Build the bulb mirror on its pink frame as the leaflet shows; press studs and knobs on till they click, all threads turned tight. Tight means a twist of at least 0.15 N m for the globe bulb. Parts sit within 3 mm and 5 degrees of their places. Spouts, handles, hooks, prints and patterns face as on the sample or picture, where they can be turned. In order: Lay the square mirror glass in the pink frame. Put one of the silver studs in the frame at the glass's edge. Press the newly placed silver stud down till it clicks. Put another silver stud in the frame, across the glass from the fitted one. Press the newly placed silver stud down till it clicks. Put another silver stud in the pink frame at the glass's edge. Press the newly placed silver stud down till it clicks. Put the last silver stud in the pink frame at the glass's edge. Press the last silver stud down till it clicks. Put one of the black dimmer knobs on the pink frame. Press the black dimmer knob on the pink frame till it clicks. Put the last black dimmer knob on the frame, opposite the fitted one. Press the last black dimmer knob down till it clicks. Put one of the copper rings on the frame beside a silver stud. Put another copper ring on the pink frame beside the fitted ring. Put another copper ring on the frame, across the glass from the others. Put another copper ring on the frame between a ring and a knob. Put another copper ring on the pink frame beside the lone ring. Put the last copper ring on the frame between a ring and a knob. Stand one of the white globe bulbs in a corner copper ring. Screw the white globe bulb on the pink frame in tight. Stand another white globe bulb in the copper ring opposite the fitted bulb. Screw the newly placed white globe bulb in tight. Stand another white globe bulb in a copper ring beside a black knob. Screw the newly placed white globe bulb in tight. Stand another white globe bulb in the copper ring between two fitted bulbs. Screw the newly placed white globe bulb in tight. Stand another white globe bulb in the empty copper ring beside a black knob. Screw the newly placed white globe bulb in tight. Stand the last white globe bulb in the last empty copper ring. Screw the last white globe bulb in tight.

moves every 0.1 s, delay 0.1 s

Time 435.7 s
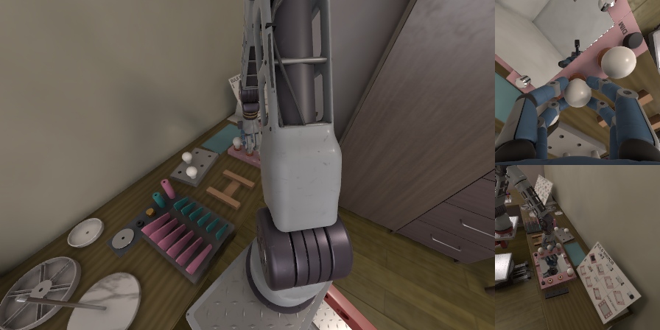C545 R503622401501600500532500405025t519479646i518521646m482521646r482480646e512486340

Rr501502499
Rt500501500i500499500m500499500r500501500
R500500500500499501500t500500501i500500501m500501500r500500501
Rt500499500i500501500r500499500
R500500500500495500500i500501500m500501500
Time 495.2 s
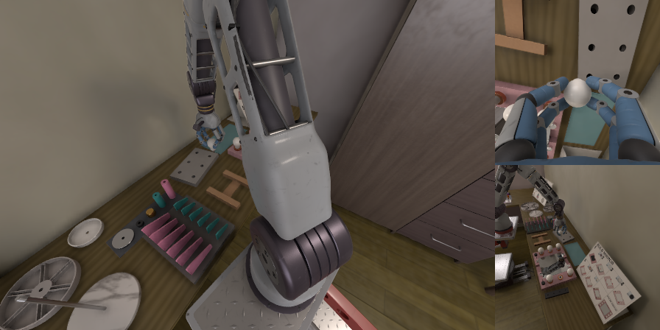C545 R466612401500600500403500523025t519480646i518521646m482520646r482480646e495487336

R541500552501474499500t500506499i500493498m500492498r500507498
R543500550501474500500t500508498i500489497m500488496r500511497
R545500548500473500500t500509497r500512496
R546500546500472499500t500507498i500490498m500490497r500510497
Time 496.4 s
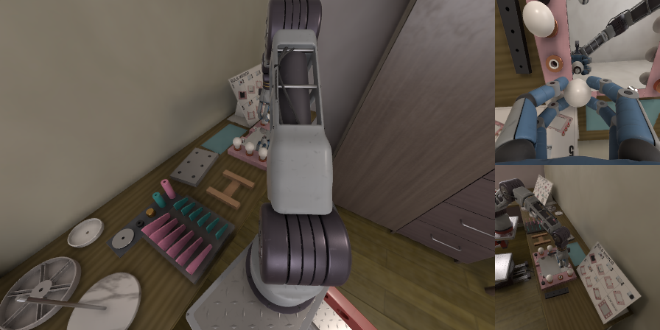C545 R535614456501600499456500410026t519479646i518521646m482520646r482480646e526515367

R530508513501483500500t500508498i501490497m501489496r501510497
R513513506500493499500t499507498i501490497m501490496r501509497
R503509502500498499500i501491498m501491497r501508498
R501503500t499506498i501492498m501492498r501508498
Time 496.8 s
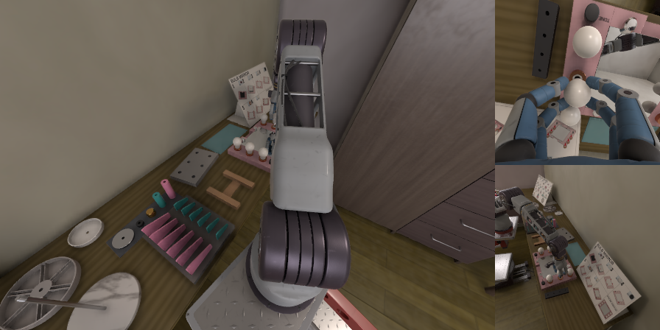C545 R540617458501600500466500406024t518480646i518520646m482519646r482480646e531521370

Rt500505498i501493498m501493498r501507498
Ri501494498m501494498r501506498
Rt500504498i501495498m501494498
Ri501494498m501494498
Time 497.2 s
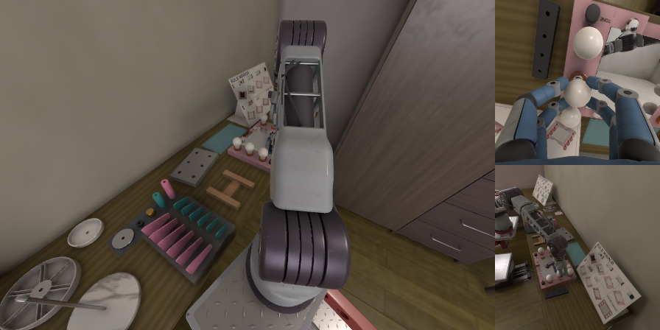C545 R540618458501600500466500406025t519480646i518521646m482520646r482480646e531521370

Rt499505499i501493498m501492498r501507498
Rt499508498i501489497m501489496r501510497
R500500500501500501500t499510497i501486495m501486495r501513496
R500503500502500503500i501487496m501487495r501512496
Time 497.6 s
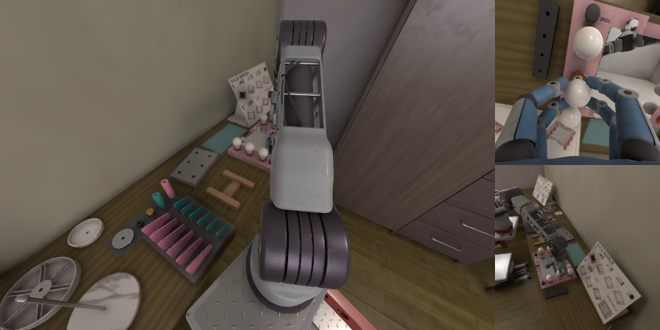C545 R540618458501600500466501406024t518480646i518520645m482519646r482481646e531521370

R500505500503500505500t500508498i501489497m501489497r501510497
R501507500503500504500t500507498i501491497m501491497r501508497
R501508500t500506498i501492498m501492498r501507498
R499506500t500505498i501493498m501493498r501506498
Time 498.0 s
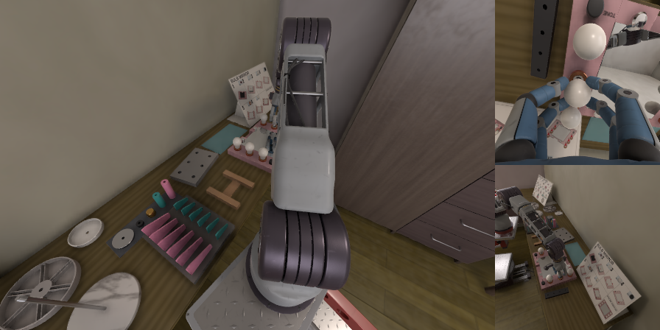C545 R541621458496600504466502406024t519480646i518520645m482520646r482480646e532520369

Rt499504499i501495499m501494499r501504499
Rt499503499i501495499m501494498r501504499
Ri501495499m501494498r501505499
R500501500500503500500i501495499m501494498r501505499
R499501501497522498500t500504499i501495499m501494498r501505498
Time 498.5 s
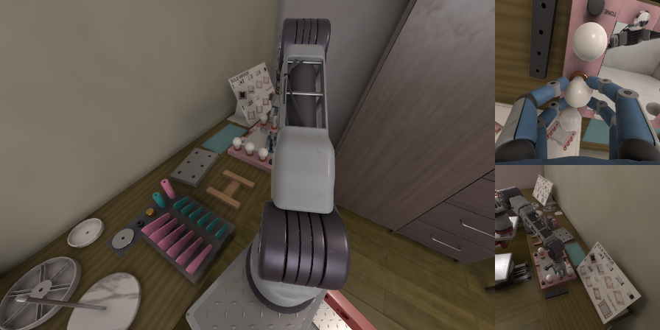C545 R540621458496600504465502406025t518480646i518520645m482520646r482480646e532520369

R499501501495542497500
R499501501497552498500
R500501501499556499500i501494499m501493498r501505499
R500501500499557500500t500505498i501493498m501493498r501506498
